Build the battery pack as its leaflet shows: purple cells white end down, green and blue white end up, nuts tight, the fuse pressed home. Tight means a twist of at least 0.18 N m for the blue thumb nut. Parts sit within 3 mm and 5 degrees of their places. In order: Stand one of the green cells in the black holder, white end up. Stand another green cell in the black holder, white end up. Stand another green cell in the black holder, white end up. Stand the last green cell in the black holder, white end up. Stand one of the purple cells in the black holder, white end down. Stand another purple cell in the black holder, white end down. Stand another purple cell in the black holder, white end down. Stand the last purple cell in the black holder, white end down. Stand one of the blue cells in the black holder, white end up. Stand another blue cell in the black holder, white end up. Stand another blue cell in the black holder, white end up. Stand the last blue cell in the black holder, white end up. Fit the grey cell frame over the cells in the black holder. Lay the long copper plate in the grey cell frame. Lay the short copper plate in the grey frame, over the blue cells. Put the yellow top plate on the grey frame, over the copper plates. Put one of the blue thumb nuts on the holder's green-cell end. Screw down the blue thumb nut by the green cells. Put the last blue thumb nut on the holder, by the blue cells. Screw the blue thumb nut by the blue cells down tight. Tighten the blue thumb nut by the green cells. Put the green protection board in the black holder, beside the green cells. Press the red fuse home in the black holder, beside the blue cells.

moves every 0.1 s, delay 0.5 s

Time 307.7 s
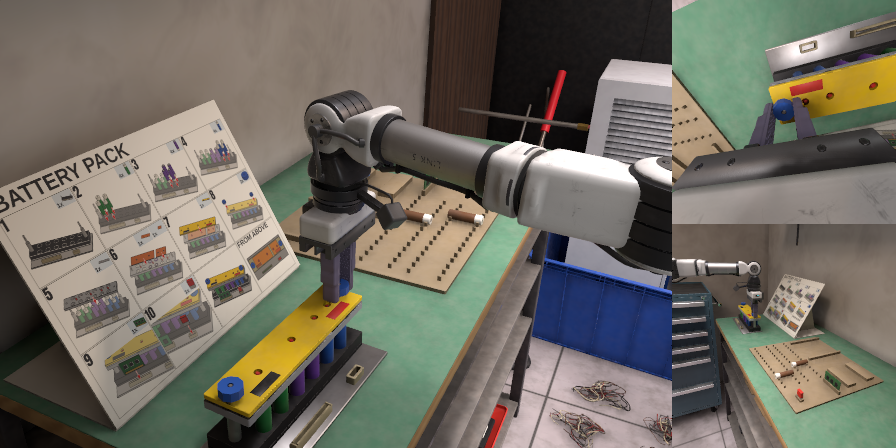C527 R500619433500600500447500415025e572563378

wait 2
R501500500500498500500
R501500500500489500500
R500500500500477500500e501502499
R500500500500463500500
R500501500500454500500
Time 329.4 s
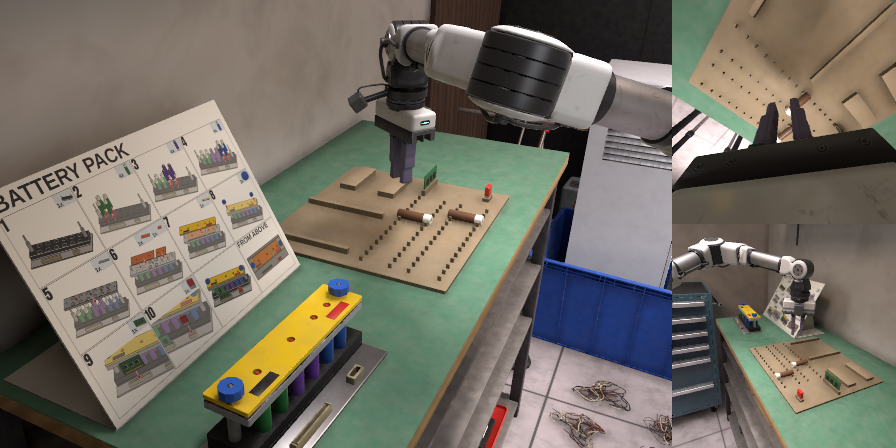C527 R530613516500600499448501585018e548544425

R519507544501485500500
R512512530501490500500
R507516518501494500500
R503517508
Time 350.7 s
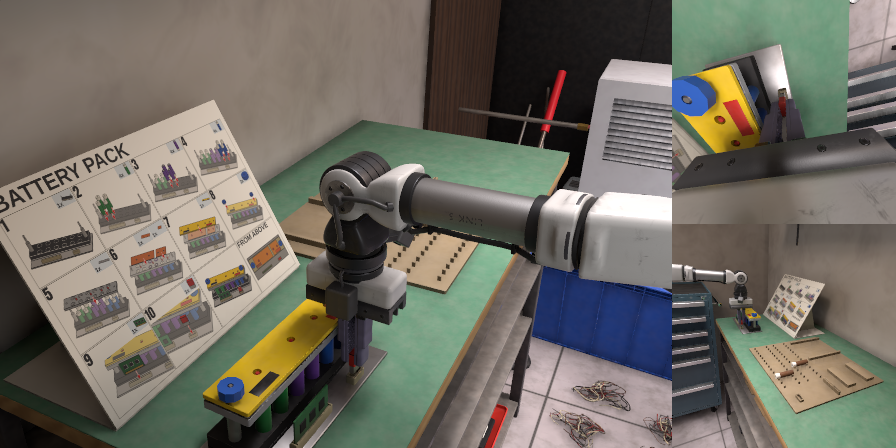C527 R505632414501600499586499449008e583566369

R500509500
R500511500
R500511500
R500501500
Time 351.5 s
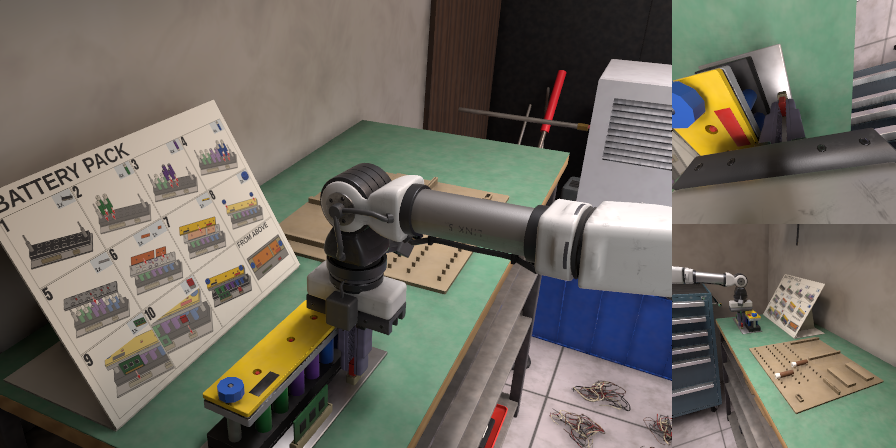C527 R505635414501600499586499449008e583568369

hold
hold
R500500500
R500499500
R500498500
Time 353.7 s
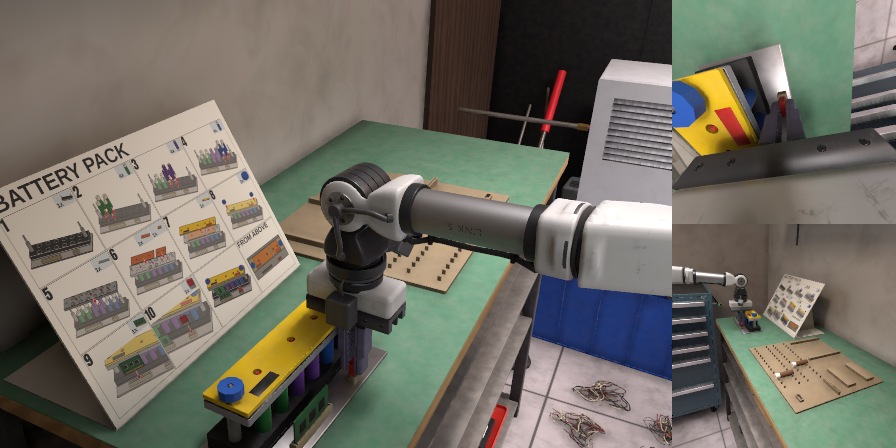C527 R505635414501600499586499449008e583568369

R500497500
R500491500
R500485500
R500479500
R500475500
R500470501
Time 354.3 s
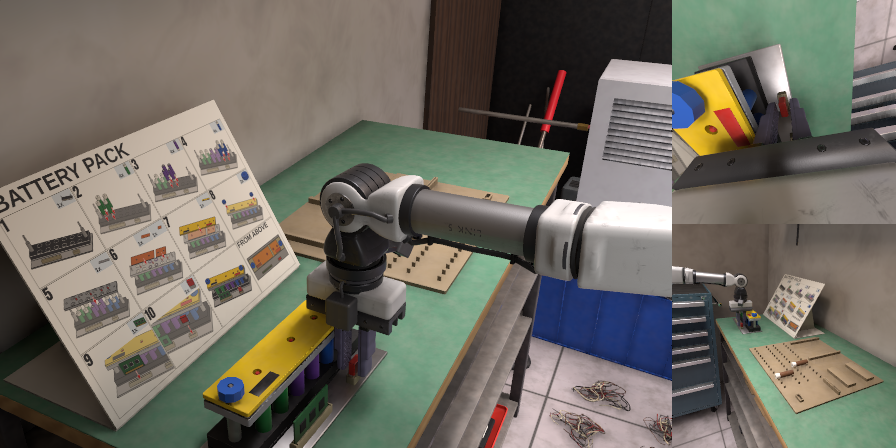C527 R505635414501600499586499449018e583568369

R500466500
R500461500
R500459500500500500540
R500463501500500500540
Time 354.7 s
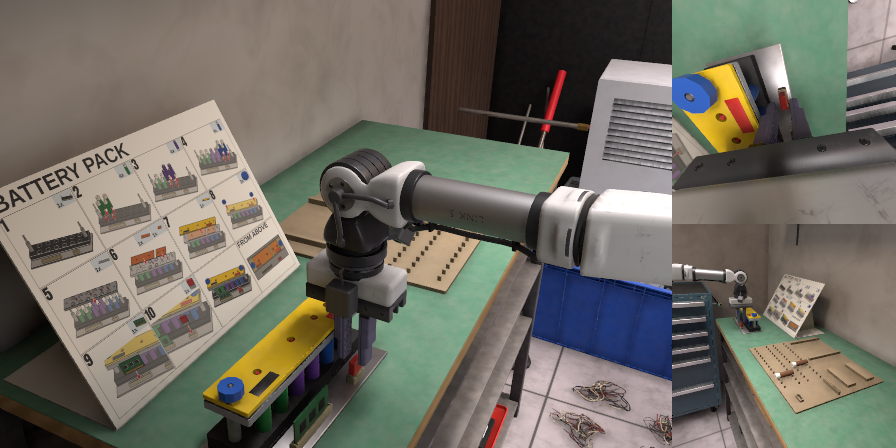C527 R505629414501600499586499449018e583565369

R501472501500500500540
R500483500500500500540
R500492499500500500540
R500497500500500500532
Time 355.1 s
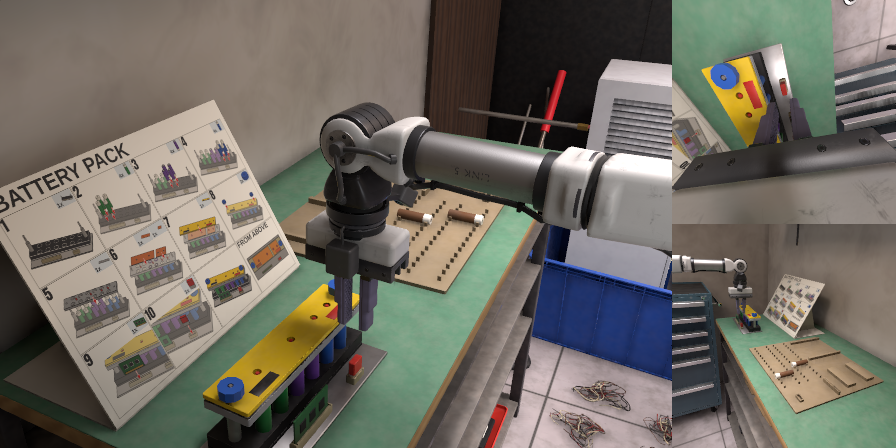C527 R505615414501600499586499449018e584558370

R500499500
R500499500
hold
hold
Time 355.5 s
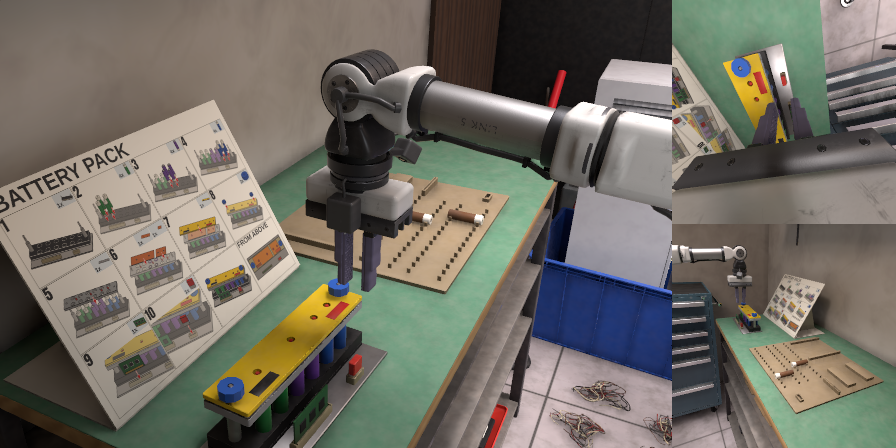C527 R506603414500600499586499449027e584552371

hold
hold
hold
hold
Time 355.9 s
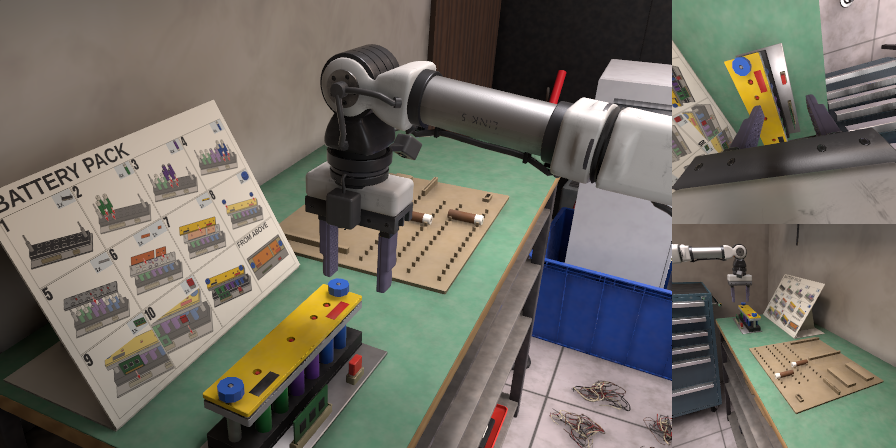C527 R505602414500600499586499449059e584552371

hold
hold
hold
hold
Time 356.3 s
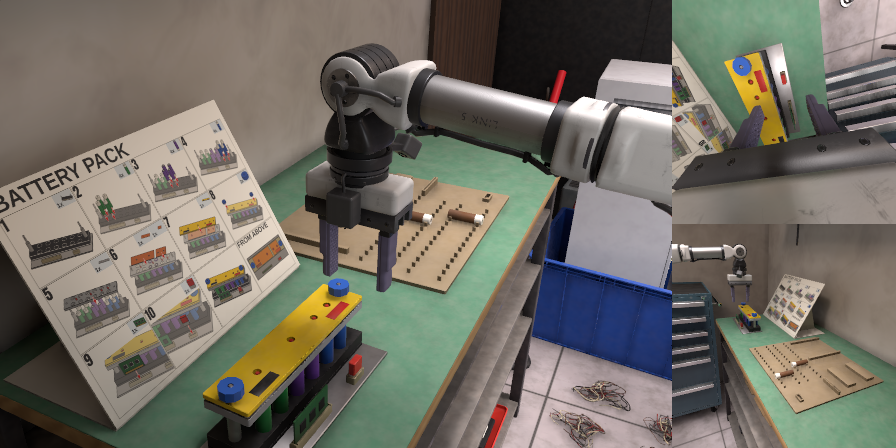C527 R505602414500600499586499449059e584552371

hold
hold
hold
hold
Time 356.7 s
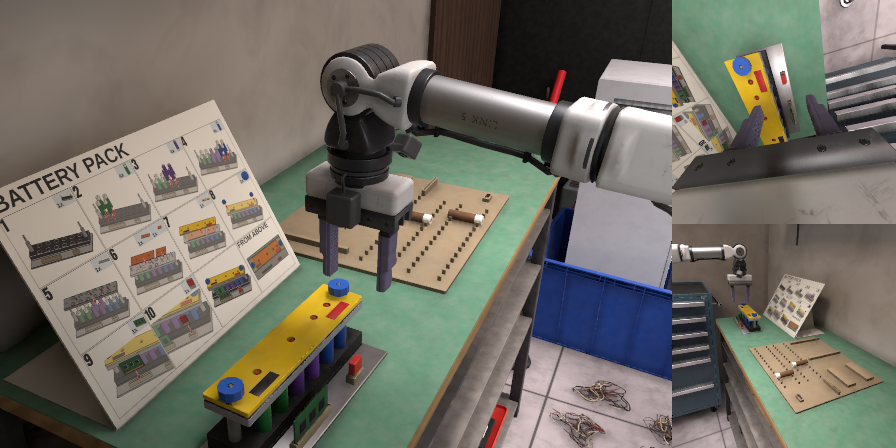C527 R505602414500600499586499449059e584552371

done
